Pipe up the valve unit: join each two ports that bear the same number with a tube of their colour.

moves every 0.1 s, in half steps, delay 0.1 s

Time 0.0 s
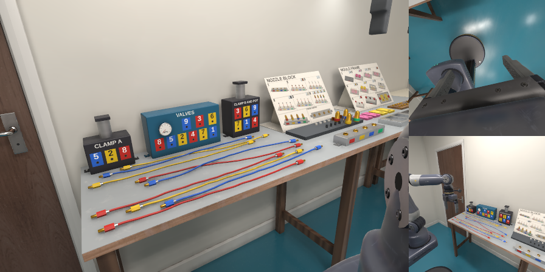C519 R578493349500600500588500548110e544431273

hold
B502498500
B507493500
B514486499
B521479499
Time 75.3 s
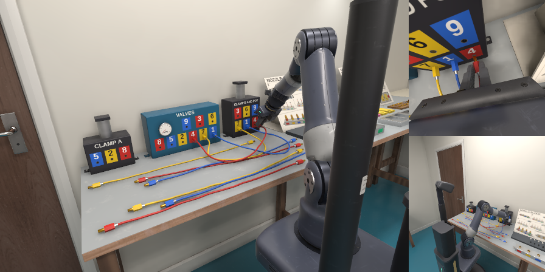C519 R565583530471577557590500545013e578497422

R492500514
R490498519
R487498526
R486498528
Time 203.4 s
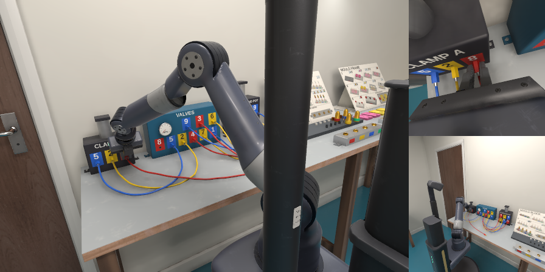C519 R418585460471577557589500545016e501501388

R501498502
R501498502
R508480493
R518458483
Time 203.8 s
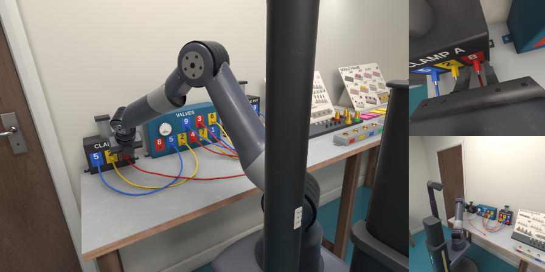C519 R418585460471577557589500546032e501501388

R546438476500508500500
R575428474500518500500
R598432475500526500500
R614446478500532500500
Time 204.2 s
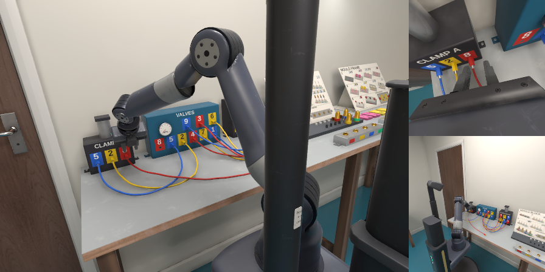C519 R430571454476577559593500537032e515492379

R621462483500538500500
R626468485500542500500
R629476485499544498500
R632480486499548498500
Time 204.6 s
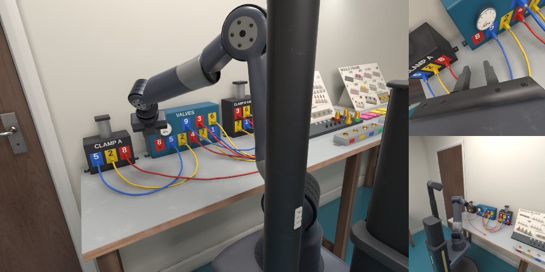C519 R453563451491577564599500514032e527488373

R633486488499550498500
R633488488500552500500
R633492488500554500500
R635496487499556498500
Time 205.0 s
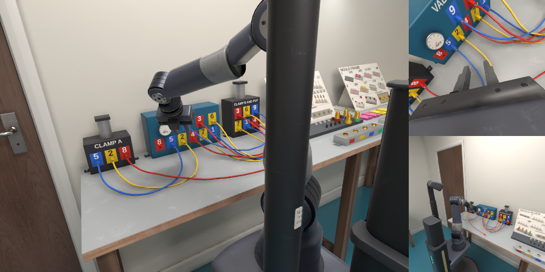C519 R482560447514577562597501478032e539486366

R633500488499554498500
R635502487499554498500
R635508487499552498500
R630512487500550500500
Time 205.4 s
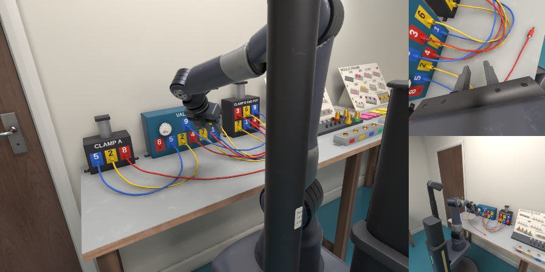C519 R510559444537577552581500441032e547486360

R628518488500548500500
R628526488499546498500
R624538488501542497500
R618548487501538497500
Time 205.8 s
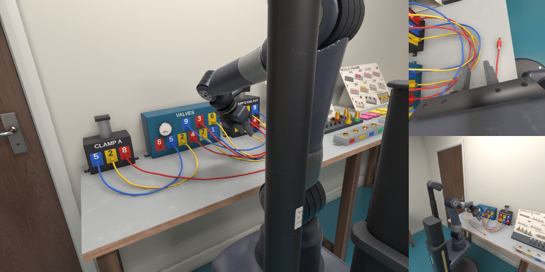C519 R538563441553578535556500417032e550486355

R603562488500532500500
R589576492500528500500
R564576492499520498500
R534564495
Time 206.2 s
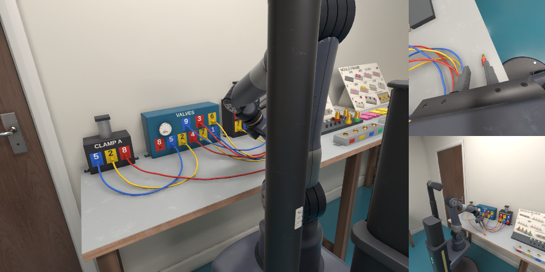C519 R561577439560577521533500406032e546486358

R515540498500502500500
R504516500
hold
R500500500
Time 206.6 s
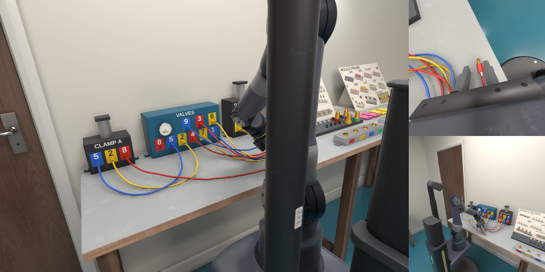C519 R566586438561577519529500404032e544486365

hold
R502508499
R503518498500502500500
R503526498
R503530498500502500500
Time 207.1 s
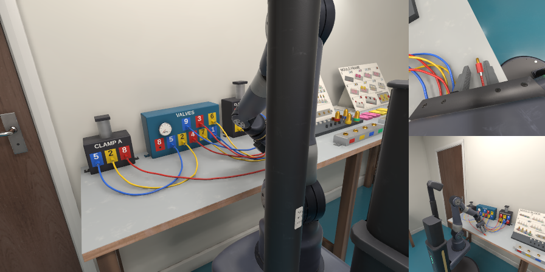C519 R566588438561577518529500404032e544486366

R502526499
R502520499
hold
R500504500
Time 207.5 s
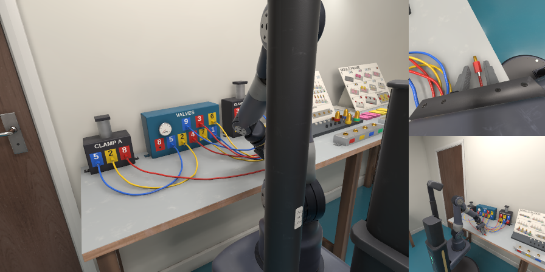C519 R567593438562577518528500404032e543486372

R500500500
hold
R500498500500500500468
R500500500
hold
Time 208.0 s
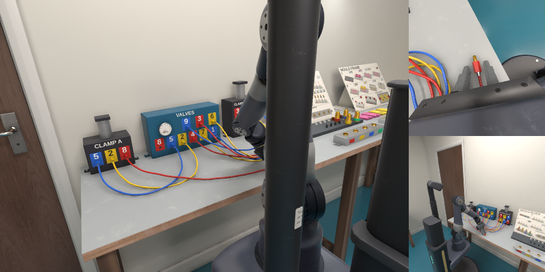C519 R566594438562577518528500404032e543486372

hold
hold
hold
hold
hold
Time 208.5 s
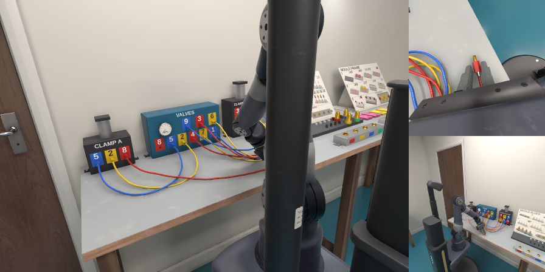C519 R566594438562577518528500404017e543486372

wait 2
R500498500
R497478502500498500500
R490452503500494500500
R472424507500482500500
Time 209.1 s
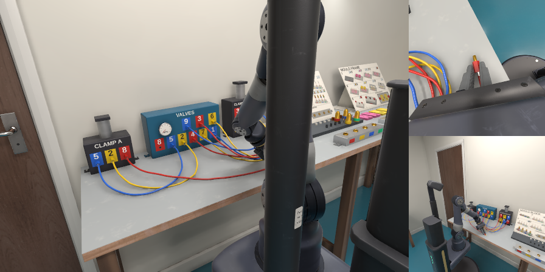C519 R566592438562577518528500404015e543486370

R449406510500470500500
R424406512500460500500
R408418515500454500500
R393434518500446500500
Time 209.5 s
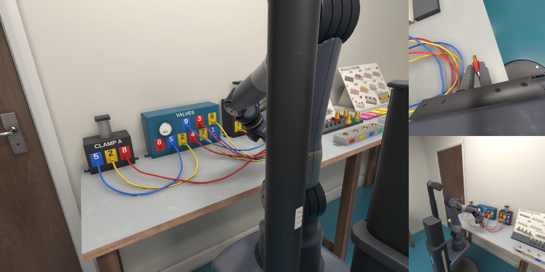C519 R555573440556577531548500412015e548486353

R381446520500440500500
R374458520500438500500
R371470519501436502500
R368480521501432502500
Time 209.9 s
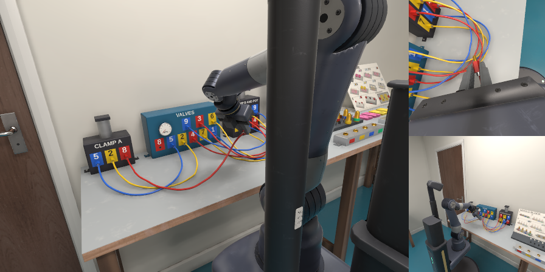C519 R530561443539577551580499440015e555487350

R365490520500432500500
R362498524500432500500
R363508526499434503500
R370518529499440503500
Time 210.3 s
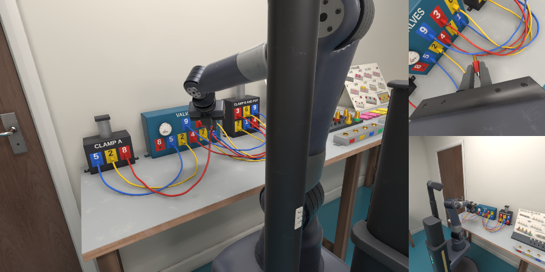C519 R500558448509576564599499487015e553486355

R373528534501444502500
R379544538501448502500
R388558542501454502500
R405572548501466502500
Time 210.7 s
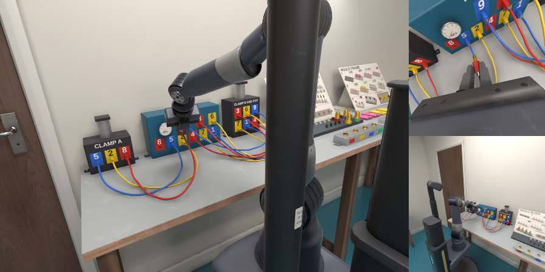C519 R473563455482577562596500529015e541486366

R421584551499480503500
R446578544499490503500
R469564535
R488538520500500500500
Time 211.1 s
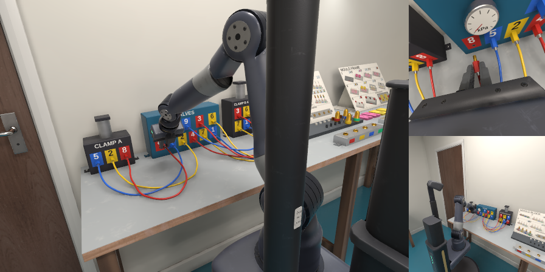C519 R455579465471576557589500546015e525490381

hold
hold
hold
hold
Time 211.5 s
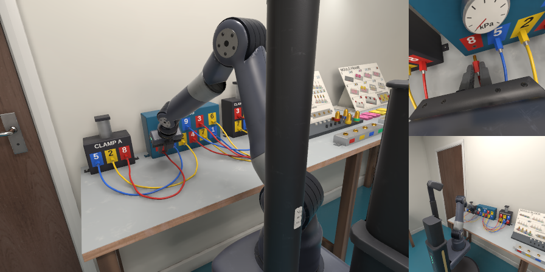C519 R453584467471576557589500546015e521492385

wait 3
R502500508
R502500515
R499500519500498500500
R498500517
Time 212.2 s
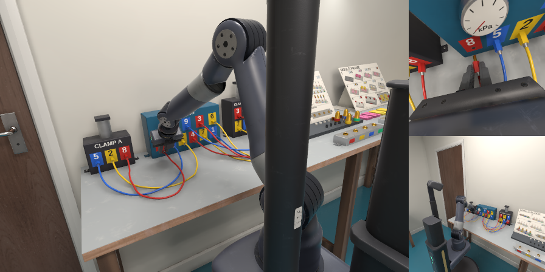C519 R453584469471576557589500546015e521492386

R497498515
R495498512
R494498510
R495498512
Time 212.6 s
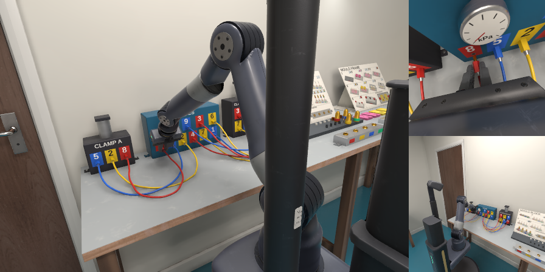C519 R452585472470577557589500546015e519493388

R494498515
R494498517
R490498524
R487500530
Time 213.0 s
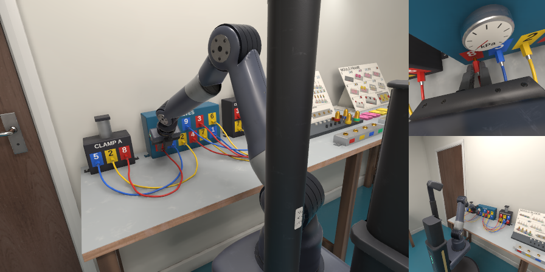C519 R451584474471577556589500546015e518494390

R487500530
R484500534
R484498534
R485498531
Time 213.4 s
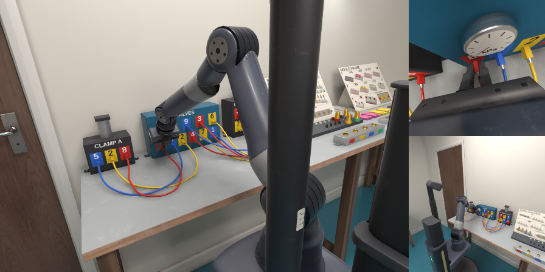C519 R451585476472579555589500546015e517495392

R493498516
R498498505
R503498498
R507498492504500503500
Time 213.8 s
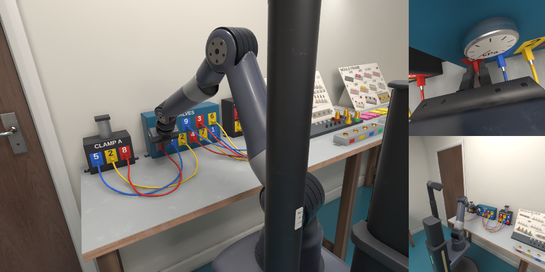C519 R450585477471578556589500546015e517495392

R507498492
R507498492
hold
hold
